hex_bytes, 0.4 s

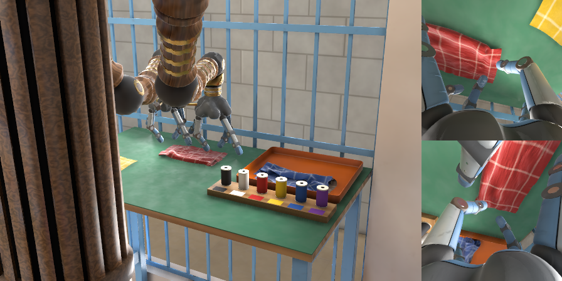R -3 574 1593, 0 100 0, 82 1 57, 36, tips 0 -28 179, 143 0 161, 0 28 179, -146 0 157. L -171 572 1687, 0 100 0, -82 0 -58, 36, tips 0 28 179, 146 0 158, 0 -28 179, -146 0 157. Base. Camera 618, -1 33 94, 100 2 0

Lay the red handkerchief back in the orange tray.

7D07A18687F67D4828C9C8007E48008008008008008258008008008008428568667FD806828CCA8008188008008008008007E2800800800800800800800
